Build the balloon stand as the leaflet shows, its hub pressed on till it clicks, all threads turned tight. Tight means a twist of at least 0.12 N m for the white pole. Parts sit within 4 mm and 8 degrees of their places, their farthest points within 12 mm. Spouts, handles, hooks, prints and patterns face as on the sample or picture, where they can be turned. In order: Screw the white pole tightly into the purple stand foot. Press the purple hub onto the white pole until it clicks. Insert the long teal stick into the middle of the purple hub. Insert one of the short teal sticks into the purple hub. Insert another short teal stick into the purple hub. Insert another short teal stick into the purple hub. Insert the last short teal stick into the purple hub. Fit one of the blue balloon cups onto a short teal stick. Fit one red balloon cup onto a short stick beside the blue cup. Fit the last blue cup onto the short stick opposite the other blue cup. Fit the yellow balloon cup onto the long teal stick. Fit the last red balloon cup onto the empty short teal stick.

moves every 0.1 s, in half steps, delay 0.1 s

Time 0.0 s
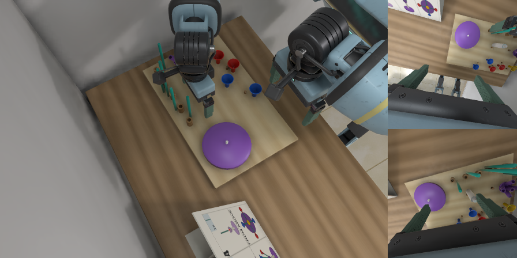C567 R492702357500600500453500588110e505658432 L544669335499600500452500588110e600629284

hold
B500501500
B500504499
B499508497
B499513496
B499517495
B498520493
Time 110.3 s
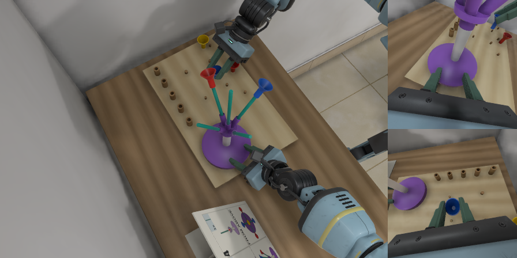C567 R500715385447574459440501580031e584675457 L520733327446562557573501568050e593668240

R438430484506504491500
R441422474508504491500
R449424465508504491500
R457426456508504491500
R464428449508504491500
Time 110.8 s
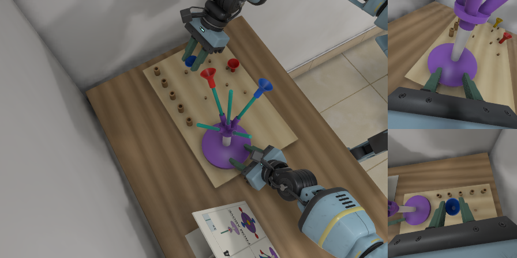C567 R486697380453581465442502581031e570670446 L520733327446562557573501568050e593668240

R472432439508506489500
R479436430508506489500e453448413
R488444423508504489500e465448415
R495452420508504489500
R498458413508506489500
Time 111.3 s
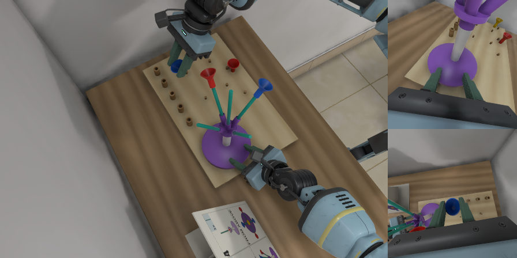C567 R480676360461588473446501584031e555655418 L520733327446562557573501568050e593668240

R503464409508506487500
R507472408508506487500
R511478407510504487500
R513486409510504487500
R514494415508506487500
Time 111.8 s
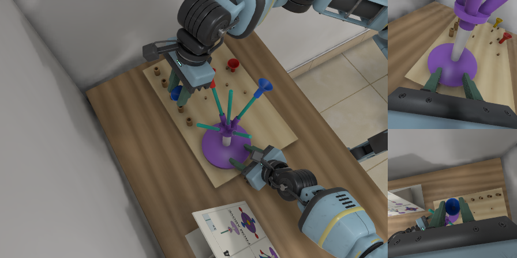C567 R483667337470594482449500586031e552647393 L520733327446562557573501568050e593668240

R513502435506504491500
R511506457505502495500
R503506480503502496500
hold
hold
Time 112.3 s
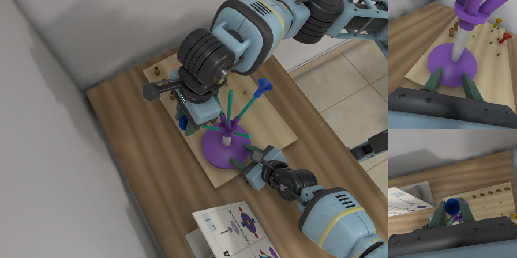C567 R487667321477597488453499588031e555644372 L520733327446562557573501568050e593668240

hold
hold
R498506502498500502500
R499510504497500504500
R501512506
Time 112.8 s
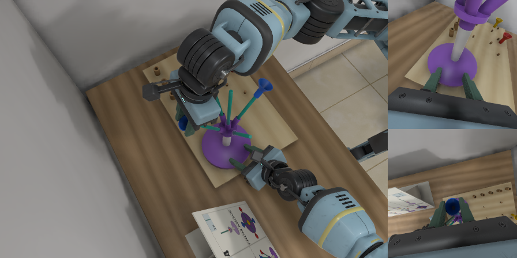C567 R487667322475596487453499588031e554645376 L520733327446562557573501568050e593668240

R503514505
R504516503
R502514502
R500510502
R498506502500498500500
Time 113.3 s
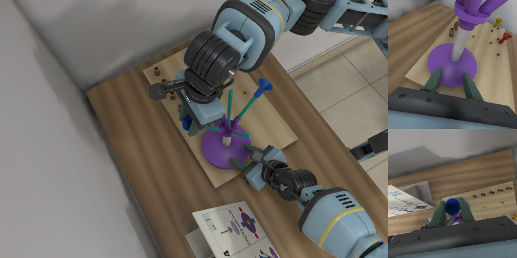C567 R488670323475596487453499588031e553646380 L520733327446562557573501568050e593668240

hold
hold
R498510502
R502514502
R503520505
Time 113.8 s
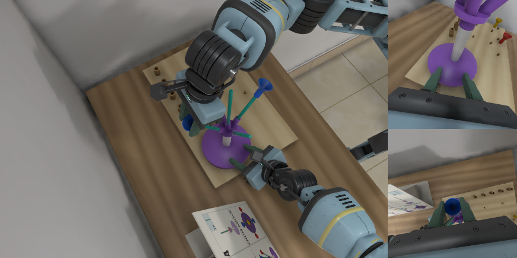C567 R489671323474596487452499588034e552646382 L520733327446562557573501568050e593668240

R503526507500500498500
R503530505
R503528505
R503522505
R501524504501500496500
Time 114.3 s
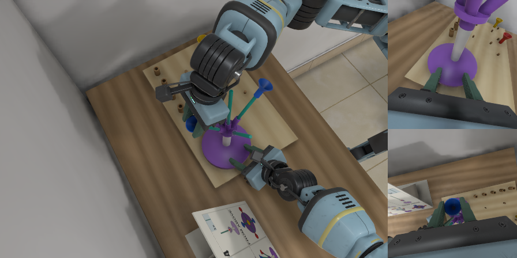C567 R490673324474595486452500588035e551648386 L520733327446562557573501568050e593668240

hold
hold
R495514503
R493508503503500494527
R496506501
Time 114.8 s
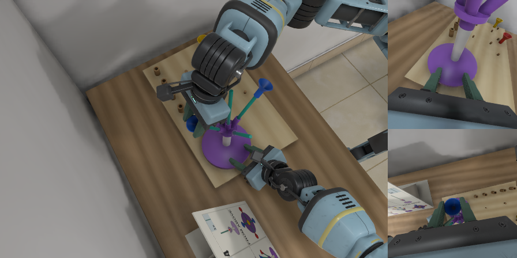C567 R490673324475596486452500588035e551648386 L520733327446562557573501568050e593668240

R496502499
hold
R498498500
R501480504
R507460509
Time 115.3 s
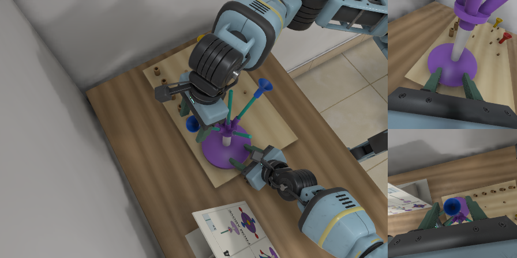C567 R491673324476596486452500587062e552647385 L520733327446562557573501568050e593668240

R510450528500502502500
R512454551499504504500
R513462579499506504500
R513474595497508504500e515490594
R511488603497508504500
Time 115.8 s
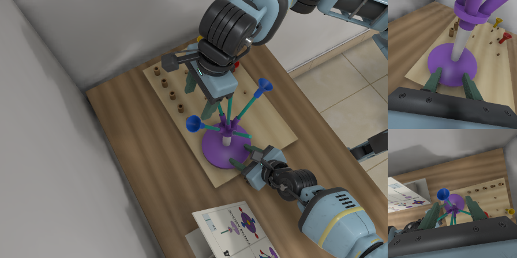C567 R495661338472595487455499589062e555642401 L520733327446562557573501568050e593668240

R511502603499508504500
R511516603499508504500
R510526601497508504500
R508536599497508504500
R506544596499508504500
